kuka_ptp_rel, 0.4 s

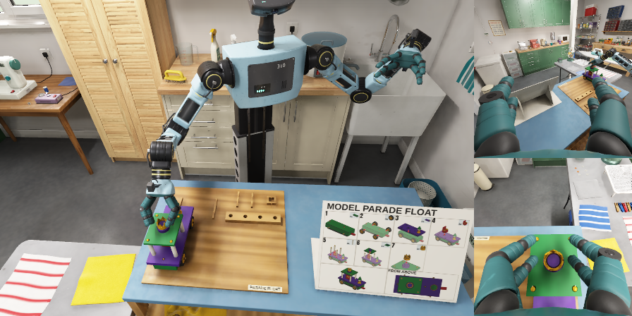R joints 0 39 25 107 31 -75 103, 511 -530 208, 65 -25 -72, -38 -93 -1, 48, tips 19 -32 131, 19 32 131, -19 32 131, -19 -32 131. L joints 11 45 47 117 -66 89 -120, 402 338 501, 60 -79 -17, -80 -59 -7, 112, tips 19 66 131, 19 -66 131, -19 -66 131, -19 66 131. Torso joints 839. Base. Camera 1113 -428 945, -72 19 -66, 29 95 -4

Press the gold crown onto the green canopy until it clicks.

R: PTP_REL {A1 -0.80, A2 0.97, A3 3.37, A4 5.99, A5 1.83, A6 -6.17, A7 1.18}
R: GRIP(67.5)
R: SET_thumb({thumb_x 0.0, thumb_y -10.9, thumb_z 0.0})
R: SET_index({index_x 0.0, index_y 10.9, index_z 0.1})
R: SET_middle({middle_x 0.0, middle_y 11.5, middle_z -0.3})
R: SET_ring({ring_x 0.0, ring_y -11.1, ring_z -0.1})
L: PTP_REL {A1 -0.03, A2 -0.03, A3 0.09, A4 0.02, A5 0.03, A6 0.05, A7 0.00}
